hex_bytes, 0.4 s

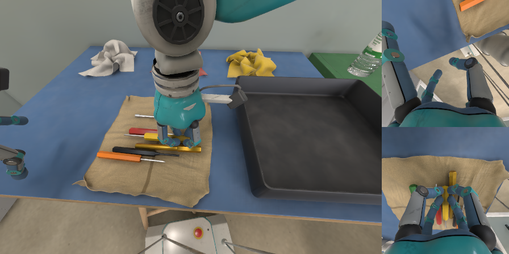R -18 249 170, 1 100 -1, -77 0 -64, 14, tips 0 -13 122, 14 0 122, 0 14 122, -14 0 122. L -263 199 69, 1 100 0, 96 0 28, 24, tips 0 19 123, 96 0 108, 0 -19 124, -96 0 109. Base. Head -9 52. Camera 278, 0 79 62, 100 0 0

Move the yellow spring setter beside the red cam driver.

7F87FF812800800800FFF800800800800800800800800800800800800800800800800800800CEB800800800800800800800800800800800800800800800800800
